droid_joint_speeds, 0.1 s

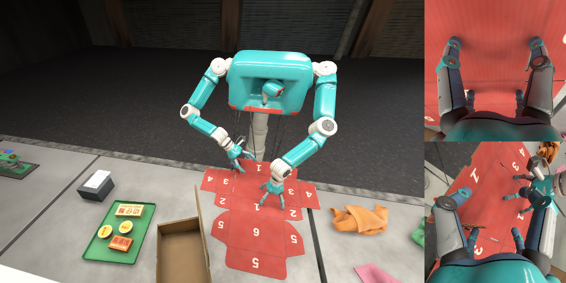R joints 27 34 -46 103 68 -57 52, 390 -58 893, 8 70 -71, 99 -11 1, 100, tips 0 -57 123, 57 0 123, 0 57 123, -57 0 123. L joints 56 11 -66 49 59 -73 1, 502 93 792, 0 0 -100, -70 71 0, 126, tips 0 73 123, 73 0 123, 0 -73 123, -73 0 123. Torso joints 552. Base. Camera 1132 -63 1619, -76 -18 -62, -23 97 -1

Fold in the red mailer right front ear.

[-0.30, 0.39, 0.23, 0.31, 0.04, 0.09, 0.10, 0.21, 0.000, 0.000, 0.000, 0.000, 0.000, 0.000, 0.000, 0.000, 0.000, 0.000, 0.000, 0.000, -0.01, 0.01, 0.01, 0.00, 0.01, 0.01, -0.02, 0.16, 0.000, -0.015, -0.005, -0.022, 0.000, -0.001, 0.000, 0.010, -0.005, 0.010, 0.000, -0.005, 0.000, 0.000, 0.000, 0.00]
